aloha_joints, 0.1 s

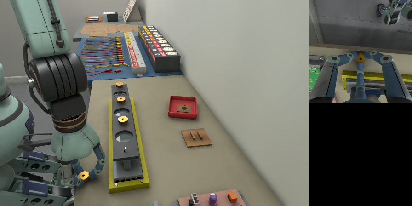R joints 64 28 120 19 28 -128, 154 -382 14, 0 0 -100, 68 74 0, 19, tips 0 -17 146, 16 9 146, -15 8 146. Torso joints 197. Base. Camera 142 -744 414, 41 75 -52, 88 -47 1
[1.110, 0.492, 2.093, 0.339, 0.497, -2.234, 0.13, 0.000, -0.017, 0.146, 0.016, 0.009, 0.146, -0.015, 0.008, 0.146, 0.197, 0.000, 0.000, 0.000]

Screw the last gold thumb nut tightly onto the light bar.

[1.110, 0.493, 2.093, 0.339, 0.496, -2.234, 0.02, 0.000, -0.006, 0.141, 0.000, 0.000, 0.138, 0.001, 0.000, 0.138, 0.197, 0.000, 0.000, 0.000]
